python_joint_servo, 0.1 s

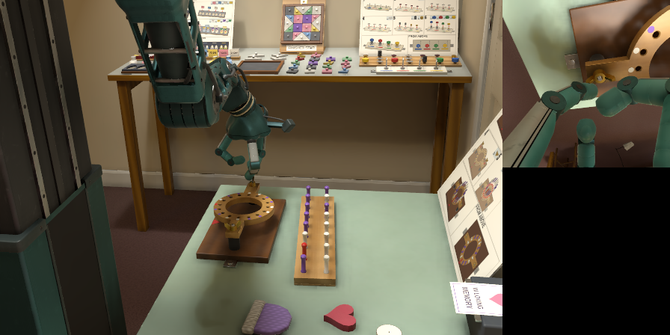R joints -95 25 64 -30 -62 -129, 88 491 76, 0 0 -100, -63 -78 0, 14, tips 0 6 150, 17 10 113, -17 10 113. Torso joints 805. Base. Camera 335 -643 595, -19 90 -40, 98 19 -5
arm.servo_j([-1.650, 0.437, 1.124, -0.523, -1.078, -2.246])
arm.gripper.move(0.014)
arm.move_thumb(0.000, 0.006, 0.150)
arm.move_index(0.017, 0.010, 0.113)
arm.move_middle(-0.017, 0.010, 0.113)
torso.move(0.805)
base.move(0.000, 0.000, 0.000)

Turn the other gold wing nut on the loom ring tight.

arm.servo_j([-1.610, 0.400, 1.185, -0.499, -1.076, -2.298])
arm.gripper.move(0.011)
arm.move_thumb(0.000, 0.000, 0.152)
